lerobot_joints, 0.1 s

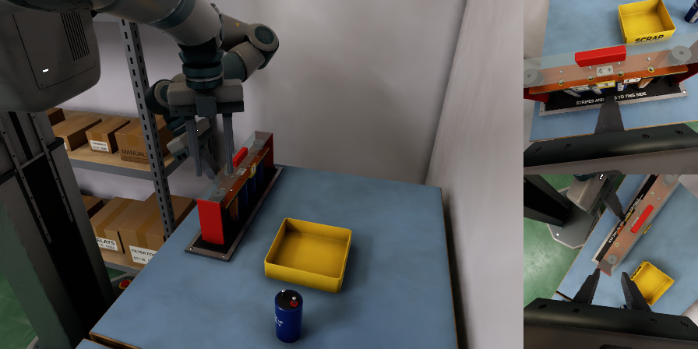R joints 103 24 -113 125 -91 69 -10, 455 -71 196, 0 -1 -100, 94 34 0, 50. L joints 66 25 -118 140 19 -98 116, 409 84 50, 51 -6 -86, -11 -99 0, 0. Torso joints 786. Base. Camera 699 -665 557, -21 83 -52, 97 22 -3
{"right_j1.pos": 102.7, "right_j2.pos": 23.6, "right_j3.pos": -113.0, "right_j4.pos": 125.1, "right_j5.pos": -90.6, "right_j6.pos": 69.5, "right_j7.pos": -10.4, "right_grip.pos": 39, "left_j1.pos": 66.5, "left_j2.pos": 24.7, "left_j3.pos": -118.0, "left_j4.pos": 139.6, "left_j5.pos": 19.1, "left_j6.pos": -98.2, "left_j7.pos": 115.5, "left_grip.pos": 0, "t1.pos": 786.4, "forward.pos": 0.0, "left.pos": 0.0, "turn_left.pos": 0.0}

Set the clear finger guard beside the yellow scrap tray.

{"right_j1.pos": 101.9, "right_j2.pos": 14.6, "right_j3.pos": -110.7, "right_j4.pos": 119.2, "right_j5.pos": -88.7, "right_j6.pos": 69.2, "right_j7.pos": 4.7, "right_grip.pos": 39, "left_j1.pos": 66.5, "left_j2.pos": 24.7, "left_j3.pos": -118.2, "left_j4.pos": 139.6, "left_j5.pos": 18.6, "left_j6.pos": -98.3, "left_j7.pos": 115.4, "left_grip.pos": 0, "t1.pos": 786.0, "forward.pos": 0.0, "left.pos": 0.1, "turn_left.pos": 0.0}
